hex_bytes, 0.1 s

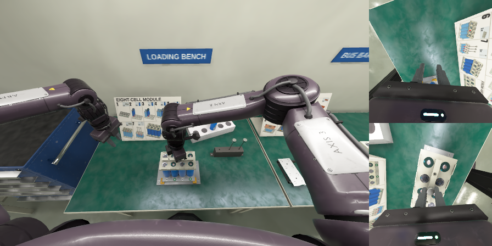R -33 558 268, 0 100 0, 36 0 -93, 19. L -334 511 330, 0 100 0, 32 0 95, 31. Base. Camera 737, 0 75 66, 100 0 0

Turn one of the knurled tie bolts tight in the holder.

7FC7FF8017FF802A75FF8800800800800800800B8E800800800
